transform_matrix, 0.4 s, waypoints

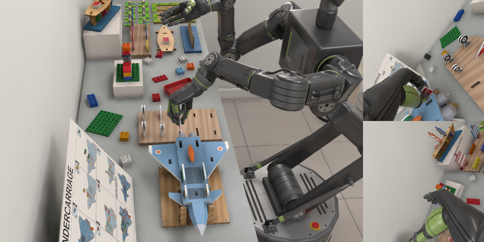R 507 -232 344, 73 68 2, 63 -66 -40, 96, tips 15 -12 123, 21 106 124, 4 106 125, -13 107 122, -28 104 102. L 549 163 160, 8 30 -95, -100 8 -6, 1, tips 15 -40 125, 23 -56 125, 7 -55 126, -10 -40 58, -21 -41 53. Base. Camera 743 1230 1081, -14 -75 -65, -99 17 2
right matrix: 0.260 0.633 0.729 0.507 -0.309 -0.661 0.684 -0.232 0.915 -0.403 0.024 0.344; gripper: 0.096; thumb: 0.015 -0.012 0.123; index: 0.021 0.106 0.124; middle: 0.004 0.106 0.125; ring: -0.013 0.107 0.122; little: -0.028 0.104 0.102
left matrix: -0.058 -0.995 0.080 0.549 -0.950 0.080 0.303 0.163 -0.308 -0.059 -0.949 0.160; gripper: 0.001; thumb: 0.015 -0.040 0.125; index: 0.023 -0.056 0.125; middle: 0.007 -0.055 0.126; ring: -0.010 -0.040 0.058; little: -0.021 -0.041 0.053
base: 0.000 0.000 0.000

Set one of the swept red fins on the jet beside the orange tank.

right matrix: 0.259 0.633 0.729 0.507 -0.309 -0.661 0.684 -0.233 0.915 -0.402 0.024 0.344
left matrix: -0.064 -0.996 0.061 0.556 -0.946 0.080 0.313 0.203 -0.317 -0.038 -0.948 0.147; gripper: 0.000; thumb: 0.016 -0.052 0.120; index: 0.023 -0.050 0.123; middle: 0.006 -0.048 0.123; ring: -0.010 -0.041 0.057; little: -0.021 -0.041 0.052
base: 0.000 -0.001 0.000
